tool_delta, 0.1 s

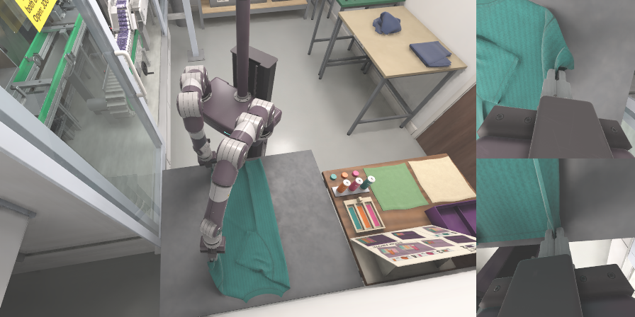R -161 1111 628, 11 99 6, -98 12 -16, 5. L -112 1023 150, -4 95 -30, -100 -3 3, 4. Base. Camera 1302, -1 85 52, 100 1 0

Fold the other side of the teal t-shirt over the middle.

R500493498502499500501 L498477493501497494502 B500500500
